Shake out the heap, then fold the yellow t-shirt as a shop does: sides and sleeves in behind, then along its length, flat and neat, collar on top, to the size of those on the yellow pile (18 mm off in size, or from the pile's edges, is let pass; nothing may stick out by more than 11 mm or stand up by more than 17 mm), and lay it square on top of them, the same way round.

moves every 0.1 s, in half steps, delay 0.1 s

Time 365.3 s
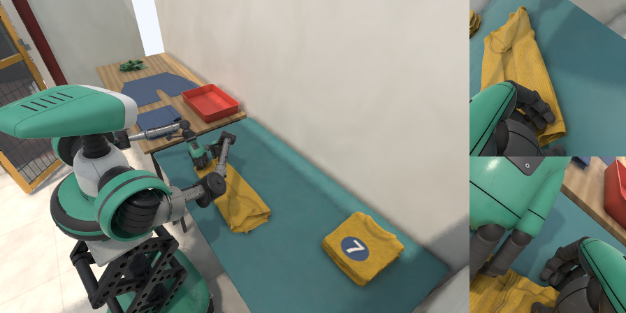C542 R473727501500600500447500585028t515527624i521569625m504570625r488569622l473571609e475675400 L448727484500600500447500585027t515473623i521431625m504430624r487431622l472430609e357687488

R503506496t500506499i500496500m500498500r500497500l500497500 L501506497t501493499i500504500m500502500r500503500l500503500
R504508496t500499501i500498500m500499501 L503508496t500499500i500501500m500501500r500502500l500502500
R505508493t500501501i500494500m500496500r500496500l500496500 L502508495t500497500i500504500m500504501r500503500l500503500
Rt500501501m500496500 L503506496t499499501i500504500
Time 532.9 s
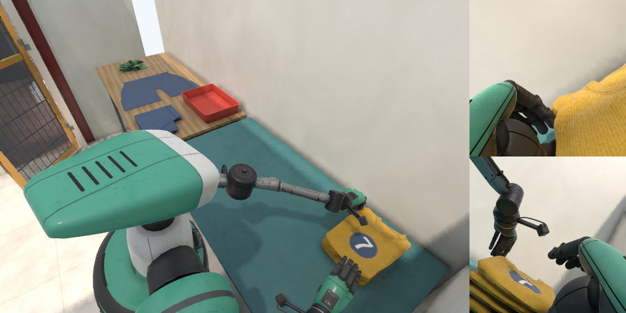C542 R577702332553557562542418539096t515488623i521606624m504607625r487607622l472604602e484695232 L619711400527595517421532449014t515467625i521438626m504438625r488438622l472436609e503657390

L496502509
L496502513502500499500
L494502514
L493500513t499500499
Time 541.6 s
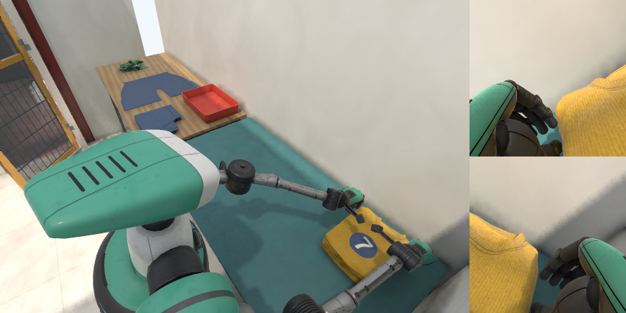C542 R645711351521597510587477543029t515525624i521569626m504569625r487570622l472572609e541677293 L619711402527594518420533449014t515468624i521438626m504438625r488438622l472436609e502658396

R496500506 L503502496
R496500506 L501502497
R495500507 L501502497
R493502508 L501502497
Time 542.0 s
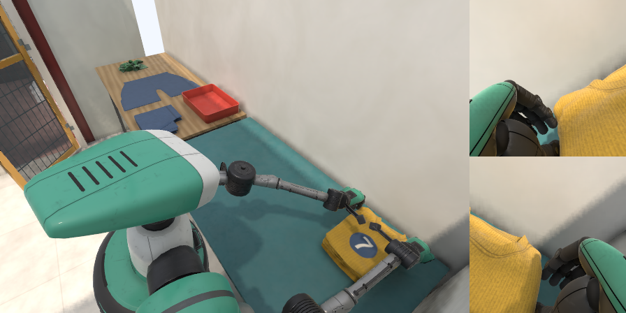C542 R644711352520597510587477543029t515525624i521569626m504569625r487570622l472572609e540677294 L619711401528594518420533450014t515468624i521438626m504438625r488438622l472436609e503658394

R493502508
R493502508 L501502497
R494500510
R494500510
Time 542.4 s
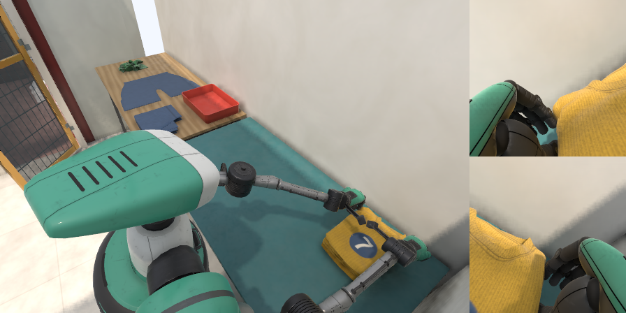C542 R643711354520597510587477543029t515525624i521569626m504569625r487570622l472572609e540678294 L619711401528594518420533450014t515468624i521438626m504438625r488438622l472436609e503658393

R494500510
R494502510 L499500498
Rt501499500
hold
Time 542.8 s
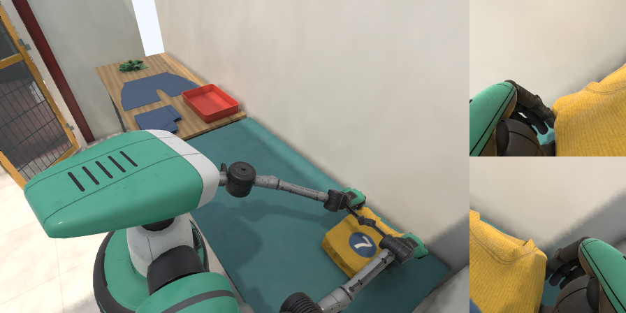C542 R642710356520597510587477543029t515525624i521569626m504569625r487570622l472572609e540678295 L619711400528594518420533450014t515468624i521438626m504438625r488438622l472436609e503658393

hold
hold
hold
Rt500499500
hold
L500502500
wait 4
R498502501
R497502504
R496502504
R496502504
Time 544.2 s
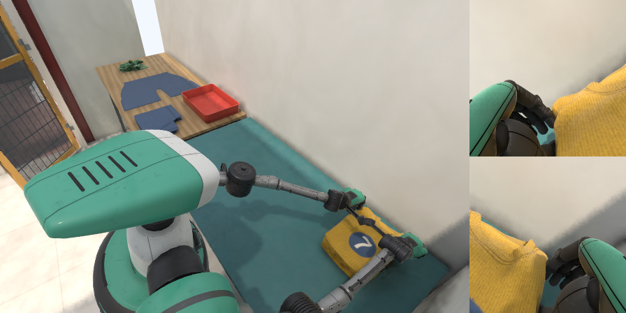C542 R641710356520597510587477543030t515524624i521569626m504569625r487570622l472572609e539678295 L619711401528594518420533450014t515468624i521438626m504438625r488438622l472436609e503658393

R497502504
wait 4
Rt500501500
hold
hold
hold
Rt500499500
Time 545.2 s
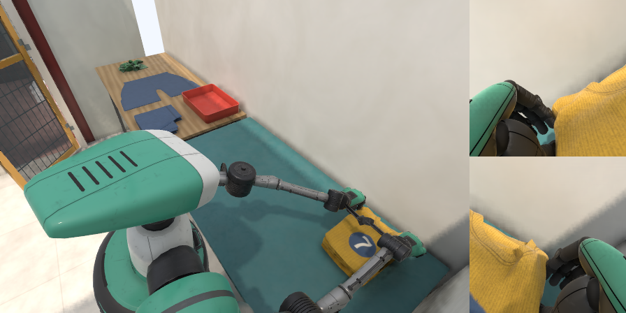C542 R641710357520597510587477543029t515525624i521569626m504569625r487570622l472572609e539678295 L619711401528594518420533450014t515468624i521438626m504438625r488438622l472436609e503658393

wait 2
R503502496
R505502493 L499502503
R506502490 L497502504
R504502491 L497502504498498501500
R504502491 L498502505
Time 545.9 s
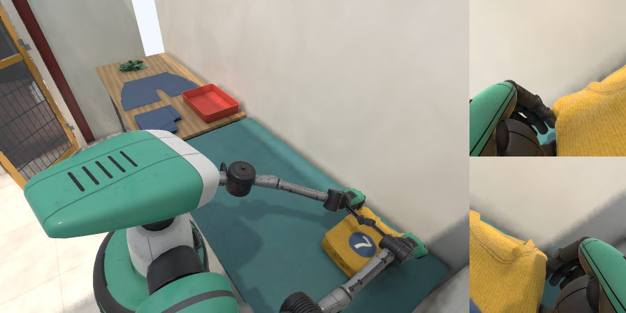C542 R642710356520597510587477543030t515524624i521569626m504569625r487570622l472572609e540678295 L619711401528594518420533449014t515468624i521438626m504438625r488438622l472436609e502658394

R506502490 L498500505
R506500490 L497500504
R504500491501500502500 L498502505
R504502491 L496502506
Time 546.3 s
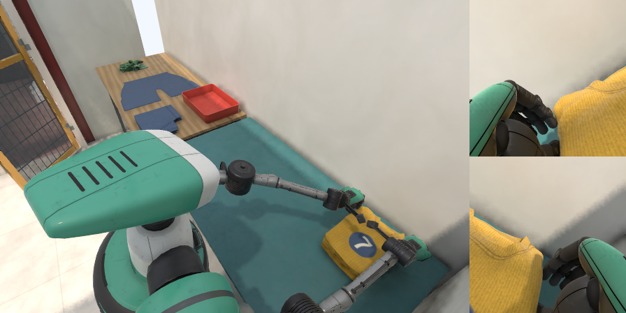C542 R643710353520597510587477543030t515524624i521569626m504569625r487570622l472572609e540677294 L618711402527595517420532449014t515468624i521438626m504438625r488438622l472436609e502657396

R506502490500500500500 L496502506
R506502490 L495500507
R504502491 L495500507
R504502491 L496502509
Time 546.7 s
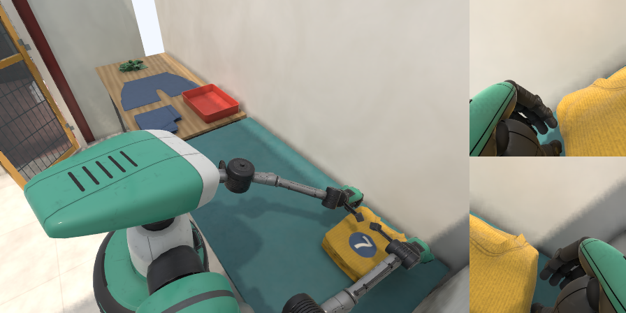C542 R644710352520597510587478543030t515524624i521569626m504569625r487570622l472572609e541677294 L618711403527595517420532449014t515468624i521438626m504438625r488438622l472436609e502658398

R506502490 L494502510
R506502490 L492502511
R505502493 L494500510
R505500493 L495500512
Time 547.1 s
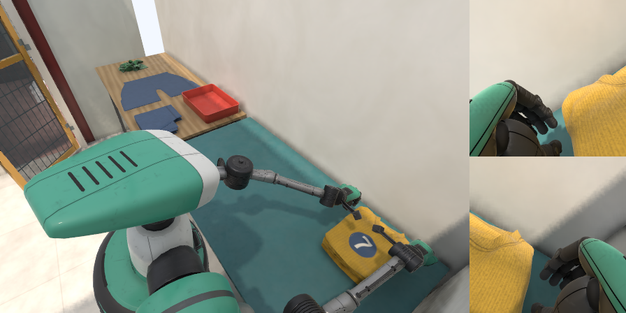C542 R646711349520598510587478543030t515524624i521569626m504569625r487570622l472572609e541676293 L616711406527595517420532449014t515468624i521438626m504438625r488438622l472436609e500658403

R504500491 L494500510
hold
hold
R500502500 L500502500
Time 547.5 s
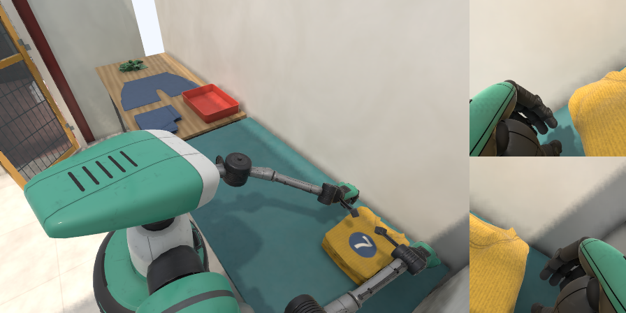C542 R646710348520597510587478543030t515524624i521569626m504569625r487570622l472572609e541676293 L615711408527595517420532449014t515468624i521438626m504438625r488438622l472436609e500658405

hold
R500500500t500498500i500503500m500503500r500503500l501502500 L498500501t500503500i500497499m500497500r500497500l500497500
R498492501t500492500i500509500m500508500r500508500l501508500 L498494501500502500500t500508500i500492499m500492500r500492500l500492500
R497484499m500508500 L498484501500506500500i500492500m500492500
R495474498501498497500 L496474502500508500500
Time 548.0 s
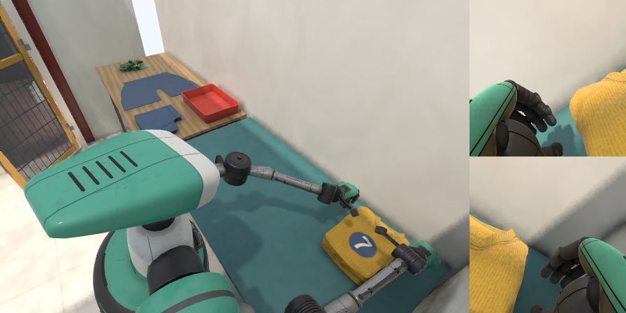C542 R646709348520597510587478543040t515520624i521575626m504574625r487575622l473578610e541676293 L615709408527595517420532450024t515473624i521433625m504433625r488433622l472431609e499657406

R493466499501496497500 L492466502498510501500
R488458499501496497500 L489458501499514503500e486472543
R484454499502496495500t500498500i500501500m500501500r500502500l500501500 L487452502499518503500t500503500i500497500m500498500r500497500l500497500e485468546
R480458501504496494500t500493500i500507500m500507500r500508500l500507500 L487450500498522505500t500509500i500492500m500492500r500492500l500491500
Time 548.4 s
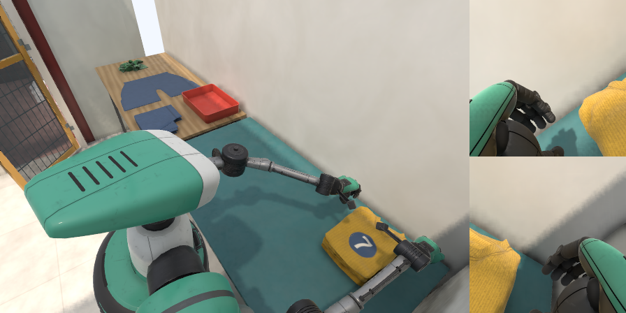C542 R644701348522597512586475545047t515516624i521578626m504578625r487578622l473580609e541677290 L613701408527595514415531457031t515476624i521430625m504430625r488430622l472428609e497654413

R477464503504494494500t500487500i500512500m500512500r500513500l500511499 L483450497497524508500t500514500i500487500m500487500r500488500l501489500
R471468505504492496500i500511500m500511500l500509499 L480452496496526509500t501516500i500485500m500485500r500486500l500485499
R465468511504492496500l500505499 L478454495496528511500r500489500l500490499
R462472512504494494500 L477454494496528511500
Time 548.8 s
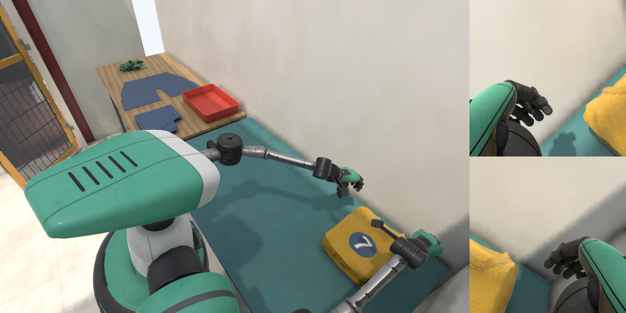C542 R638692349526595516582469549071t515504624i521590626m504590625r487591622l473592608e539681285 L609690407522597507406523475064t515493624i521413625m504414625r488414622l472411609e492647423

R457476512504494494500 L473454491498528510500
R456482511505492493500 L470458490498528510500
R456488506505492493500t500497500i500503500m500503500r500503500l500502499 L470462490498528510500t500501500i500499500m500498500r500499500l500498500
R455496500505494493500t500492500i500508500m500508500r500509500l500507497 L473466491498528510500t500507500i500493500m500493500r500493500l500494498
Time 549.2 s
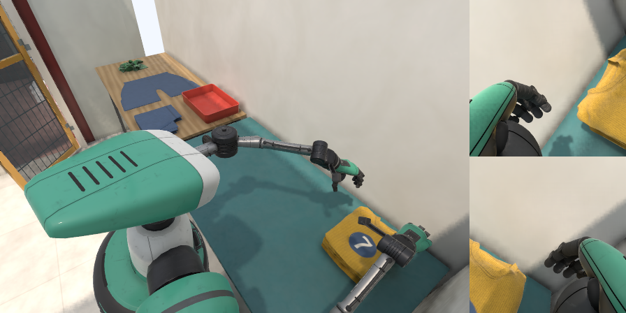C542 R630687352530593520578464552073t515503624i521591626m504591625r487591622l472593608e536685282 L603681405517599502402517493067t515495624i521412625m504412625r488411622l472410609e490644427

R455502495507494492500t500487499i500510500m500513500r500511500l499510495 L472468489499528512500t500512500i500490500m500488500r500489500l500490496
R455504491510492493500t500488499i500508499m500512500r500512499l499509495 L470470488502528513500t500515499i500488500m500484500r500484500l500490495e495478507
R453504490510492493500i500507498l500505497 L469472487502528513500t500511499i500491499l500492496
R451504487509494491500 L469474487502526513500i500493499l500495497
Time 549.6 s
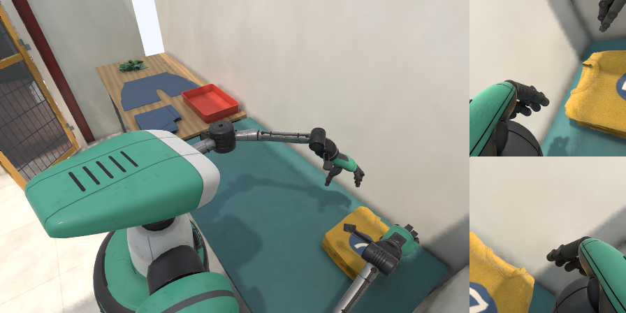C542 R620687351535590527573456553096t515489623i521601626m504605626r487604622l472600604e530692276 L596674402508600500401508514096t515509624i521399626m504397625r488397622l472400605e488641430

R451504487511494490500 L468476489502526513500
R454506487510494493500 L470480490503524510500
R461506488506496495500 L475486490502520508500
R470504490504498496500 L482490491501514506500
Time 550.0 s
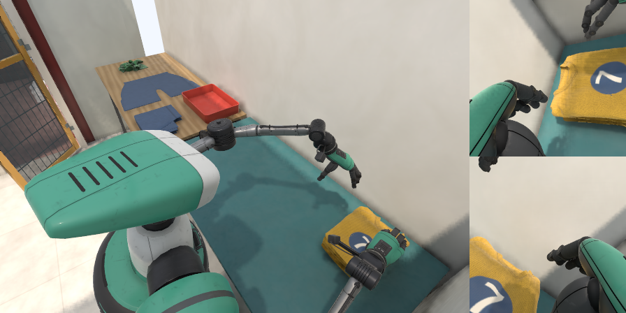C542 R610687348539585535567448552096t515488623i521602625m504606626r487606621l473602604e521699268 L590669400500600501405500532096t515512623i521394624m504394625r488394622l473398603e487638431

R480504492503498496500 L488494495500510504500
R491504496502498499500 L492498497
R496504497
hold
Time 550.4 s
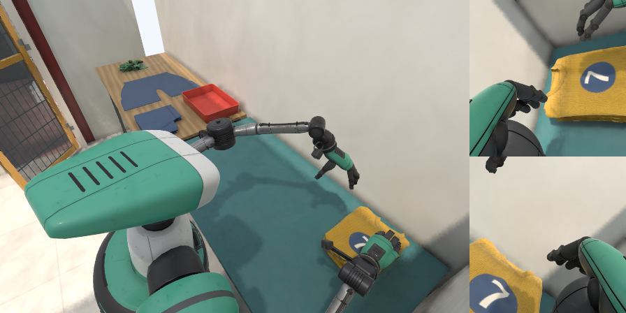C542 R607688347541584537566445552096t515488623i521602625m504606626r487607621l473602604e517701264 L587668399498600501408497538096t515512623i521394624m504394625r488394622l473398603e487638431

hold
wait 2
R493502499502500499500 L496502500
R487504496503498496500 L488500499499498498500
R478506491506496495500 L480498501498496496500
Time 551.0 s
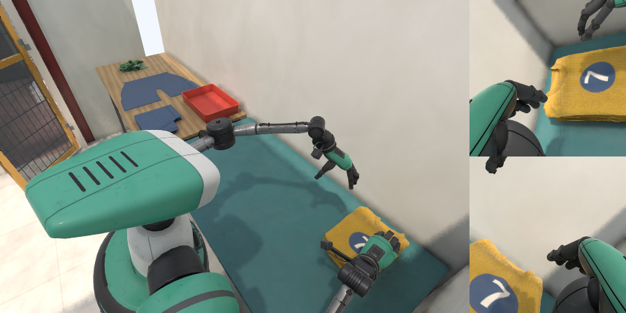C542 R606688347541583537565445552096t515488623i521602625m504606626r487607621l473602604e517701264 L586668399498600501408497538096t515512623i521394624m504394625r488394622l473398603e486638431

R470508488508496494500 L474496502498494496500
R462512486510496493500 L470496502497492495500
R458514483509496491500 L464496500497492495500
R454514480511494490500 L464496500497492495500e461496530
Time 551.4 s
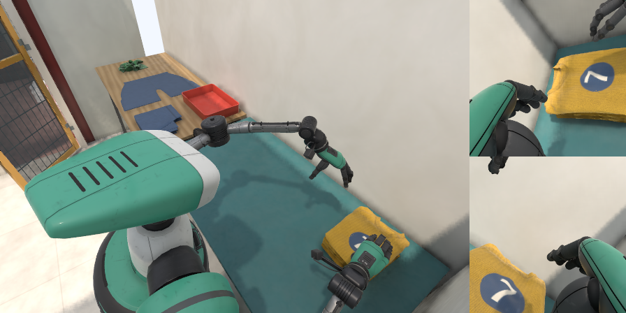C542 R599689344544578544561438550096t515488623i521602625m504606626r487607621l473602604e509703259 L581667399501600500406502533096t515512623i521394624m504394625r488394622l473398603e481638437

R455516482511494490500 L467496501496492493500
R457518481511496490500 L469498500497494495500
R459520480512496492500 L471500501500496496500
R461522479512496492500 L471500501500494496500
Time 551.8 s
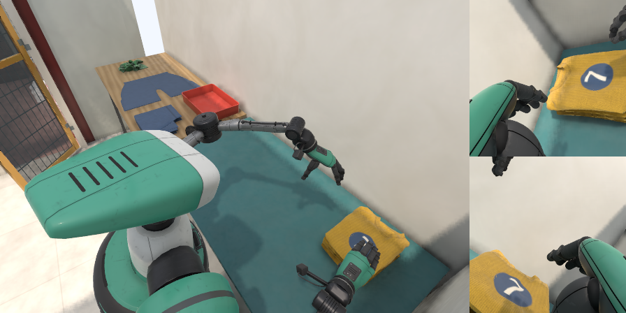C542 R590692340548571551554430547096t515488623i521602625m504606626r487607621l473602604e497705251 L574666399506600498404507528096t515512623i521394624m504394625r488394622l473398603e473638443

R461524479511496490500 L470500499498494496500
R461526479511496490500 L472500498497496495500
R462528478509496491500 L475500499497496495500
R467526483508496494500 L479500499498496496500
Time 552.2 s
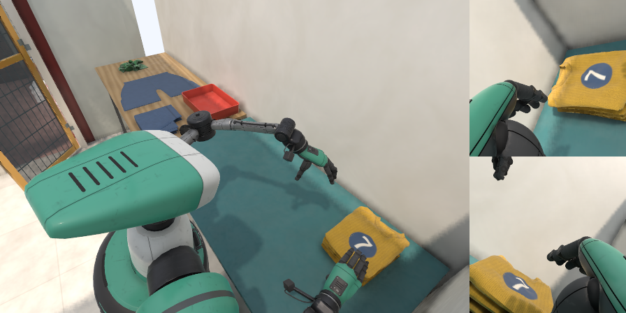C542 R581697336552563558547423542096t515488623i521602625m504606626r487607621l473602604e487702241 L568665399511599497404511524096t515512623i521394624m504394625r488394622l473398603e467639446

R473522487508496494500 L484500499499496498500
R481518489506496495500 L488502499499496498500
R487514491 L493502499
R493508495502500499500 L496502500
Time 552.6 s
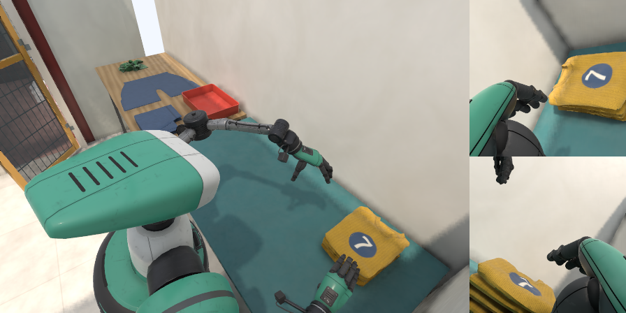C542 R576701333553558563542418539096t515488623i521602625m504606626r487607621l473602604e482696232 L565665399513599497403513521096t515512623i521394624m504394625r488394622l473398603e463640449

L498502501
hold
hold
hold
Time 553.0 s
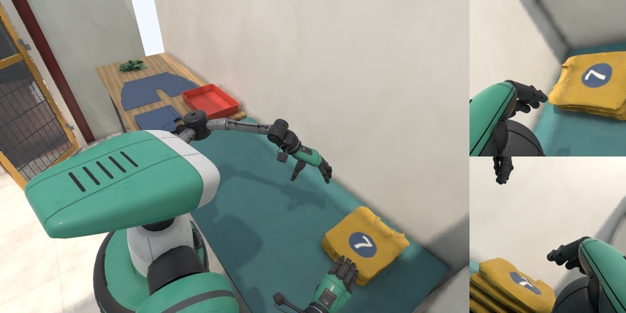C542 R575701333553557563542418539096t515488623i521602625m504606626r487607621l473602604e482696232 L565665399513599497403513521096t515512623i521394624m504394625r488394622l473398603e463640449

hold
hold
hold
hold
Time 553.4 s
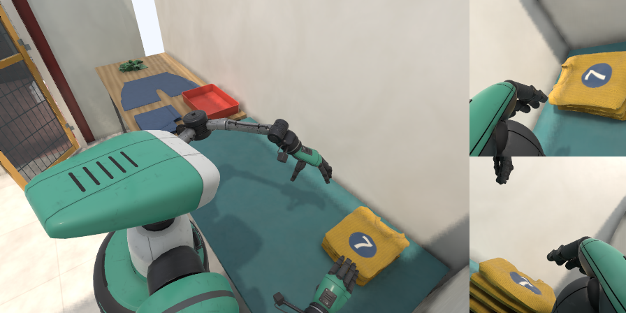C542 R575701333553557563542418539096t515488623i521602625m504606626r487607621l473602604e482696232 L565665399513599497403513521096t515512623i521394624m504394625r488394622l473398603e463640449

hold
hold
hold
hold
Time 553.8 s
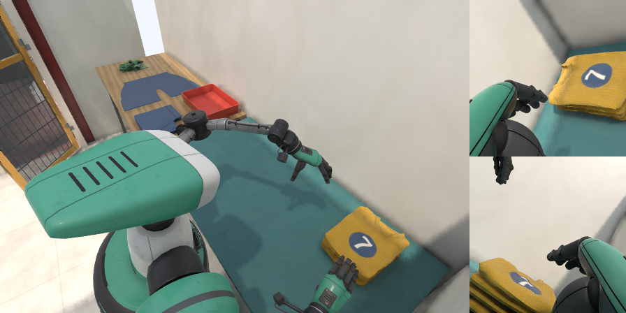C542 R575701333553557563542418539096t515488623i521602625m504606626r487607621l473602604e482696232 L565665399513599497403513521096t515512623i521394624m504394625r488394622l473398603e463640449

done
